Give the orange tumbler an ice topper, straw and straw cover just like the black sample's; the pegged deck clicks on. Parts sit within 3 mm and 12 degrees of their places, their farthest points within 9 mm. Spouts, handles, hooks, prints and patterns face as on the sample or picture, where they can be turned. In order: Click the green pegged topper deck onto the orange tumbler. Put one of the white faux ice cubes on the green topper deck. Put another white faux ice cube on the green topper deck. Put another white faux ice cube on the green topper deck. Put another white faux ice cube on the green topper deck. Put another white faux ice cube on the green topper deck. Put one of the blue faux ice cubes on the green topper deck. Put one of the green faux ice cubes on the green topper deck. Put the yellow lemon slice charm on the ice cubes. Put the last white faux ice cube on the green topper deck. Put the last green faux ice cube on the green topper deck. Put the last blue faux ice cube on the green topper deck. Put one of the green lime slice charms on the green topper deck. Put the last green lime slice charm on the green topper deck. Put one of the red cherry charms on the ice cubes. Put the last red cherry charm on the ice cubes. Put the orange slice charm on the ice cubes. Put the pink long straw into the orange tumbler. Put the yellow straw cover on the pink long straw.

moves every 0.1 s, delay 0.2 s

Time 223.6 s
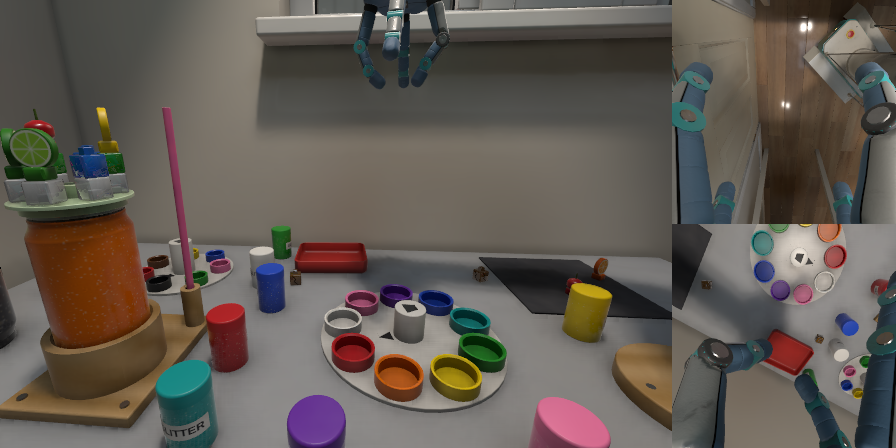C517 R522489348501600499404501527029t500479623i591500613m500522623r407500611e589455332 L398479237500600499574500567126t500573623i573500623m500427623r427500623e379456175 E458516

R549506509501498500500
R544516506501498499500
R540526502500498499500
R536534500500498500500
R533539498500498500500
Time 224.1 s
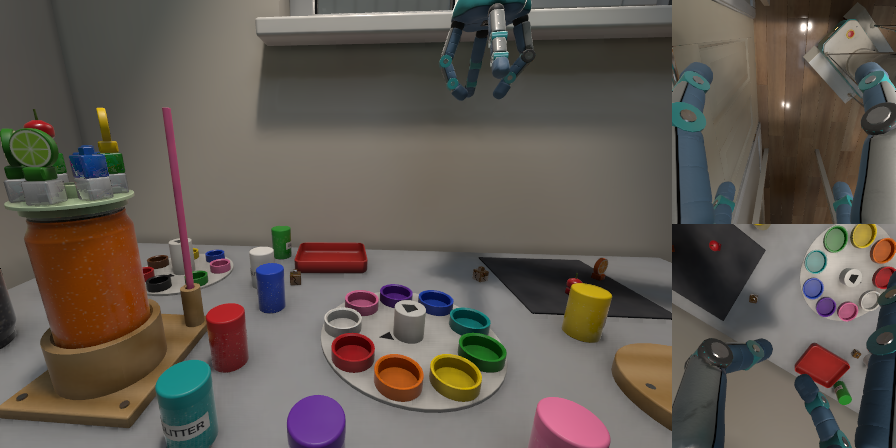C517 R549493354501600500403501523029t500479623i591500613m500522623r407500611e609455317 L398479237500600499574500567126t500573623i573500623m500427623r427500623e379456175 E458516

R531542497500498500500
R531543497500498500500
R531542497501498500500
R531542497501498500500
R531542497500498500500e506501490
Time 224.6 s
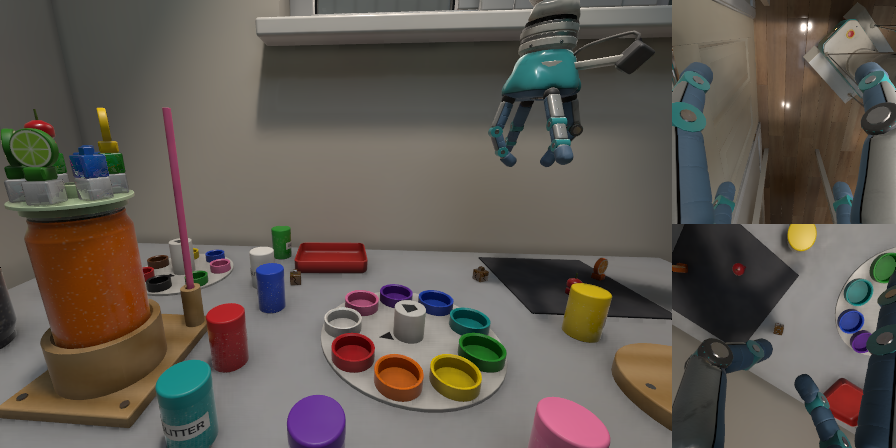C517 R567515353501600499402501519029t500479623i591500613m500522623r407500611e619454303 L398479237500600499574500567126t500573623i573500623m500427623r427500623e379456175 E458516

R531542498500498500500
R529540498
R525538498500499500500
R517530498
R510521499500499500500
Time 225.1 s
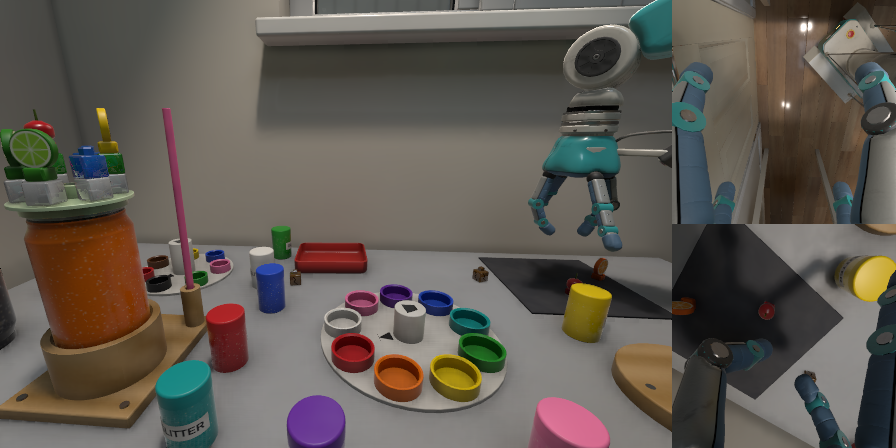C517 R584539352501600500401501516029t500479623i591500613m500522623r407500611e622454298 L398479237500600499574500567126t500573623i573500623m500427623r427500623e379456175 E458516

R505512500
R502505499
hold
hold
hold
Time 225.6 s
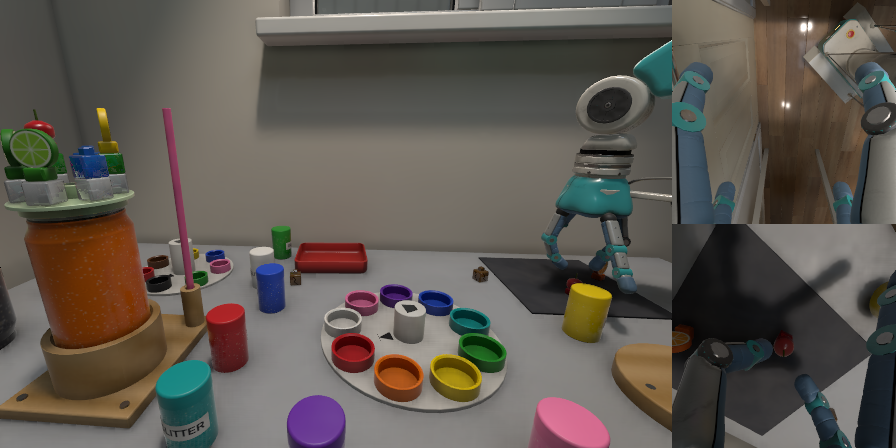C517 R590550351501600500401501514029t500479623i591500613m500522623r407500611e621454301 L398479237500600499574500567126t500573623i573500623m500427623r427500623e379456175 E458516

hold
hold
R500499500
hold
R500499500
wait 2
R500502500
R500505500501499500500
R501510500
R501513499500499501500t500504500i506500495m500497500
